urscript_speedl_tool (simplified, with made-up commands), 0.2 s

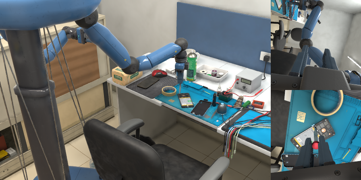R 224 898 1707, 0 100 0, 31 0 95, 16. L -272 677 1884, 86 1 -52, 0 -100 -1, 35. Base. Camera 1774, -2 49 87, 100 4 0

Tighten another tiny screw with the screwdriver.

right: speedl(in_tool([0.002, -0.006, 0.000, 0.00, 0.00, 1.99]), a=5)
right: rq_move(254)
left: speedl(in_tool([0.000, 0.000, 0.000, 0.00, 0.00, 0.00]), a=5)
left: rq_move(161)
set_base([0.000, 0.000, 0.00])
